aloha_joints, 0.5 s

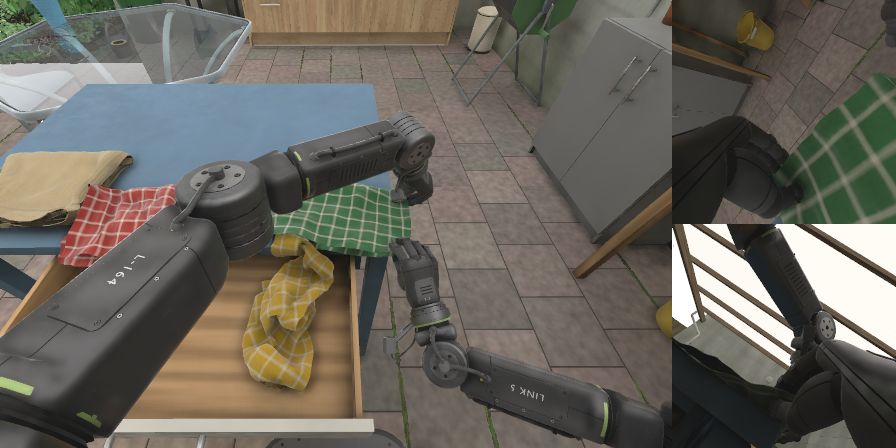R joints 15 49 -68 119 -89 -60 116, 452 -113 801, 92 24 -30, 29 8 95, 0, tips 14 36 102, 18 48 105, 3 49 105, -10 45 102, -23 46 92. L joints 81 -11 -88 49 73 -62 -33, 588 -146 797, 32 33 -89, -9 94 32, 12, tips 13 -27 104, 17 -51 105, 3 -51 105, -11 -47 102, -23 -49 92. Torso joints 597. Base. Head 0 50. Camera 130 -2 1263, 64 0 -77, 0 -100 0
[1.407, -0.185, -1.530, 0.860, 1.270, -1.086, -0.568, 0.15, 0.013, -0.027, 0.104, 0.017, -0.051, 0.105, 0.003, -0.051, 0.105, -0.011, -0.047, 0.102, -0.023, -0.049, 0.092, 0.255, 0.860, -1.183, 2.084, -1.562, -1.040, 2.032, 0.00, 0.014, 0.036, 0.102, 0.018, 0.048, 0.105, 0.003, 0.049, 0.105, -0.010, 0.045, 0.102, -0.023, 0.046, 0.092, 0.597, 0.000, 0.000, 0.000, 0.000, 0.871]

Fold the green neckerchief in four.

[1.412, -0.181, -1.527, 0.868, 1.272, -1.091, -0.566, 0.00, 0.014, -0.041, 0.100, 0.017, -0.043, 0.103, 0.003, -0.046, 0.104, -0.011, -0.044, 0.102, -0.023, -0.046, 0.092, 0.255, 0.860, -1.183, 2.084, -1.562, -1.040, 2.032, 0.00, 0.014, 0.044, 0.099, 0.018, 0.043, 0.102, 0.004, 0.046, 0.103, -0.010, 0.045, 0.102, -0.023, 0.046, 0.092, 0.597, 0.000, 0.000, 0.000, -0.003, 0.871]
